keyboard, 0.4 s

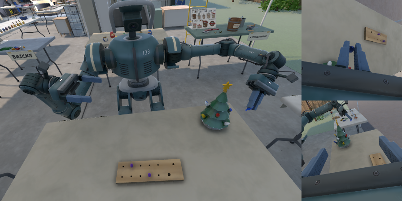R -218 289 405, 99 14 -1, -1 -3 -100, 110. L 402 412 417, -45 66 -59, -86 -50 11, 12. Base. Camera 659, -3 66 75, 100 4 0

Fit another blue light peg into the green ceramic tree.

L> f42 w73 i1 j3 x12
